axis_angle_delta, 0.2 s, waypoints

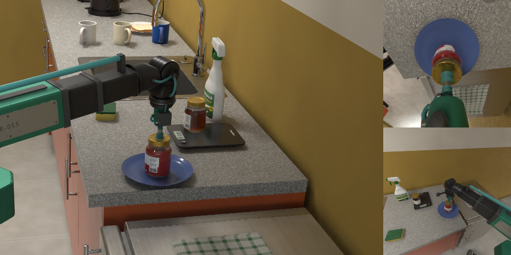R 271 604 111, 0 0 -100, 63 77 0, 40. Camera 1084 -751 831, -43 81 -40, 87 49 7

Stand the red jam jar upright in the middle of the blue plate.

position: 0.0 0.1 1.2; rotation: 0.93 -0.36 -0.01 0.7
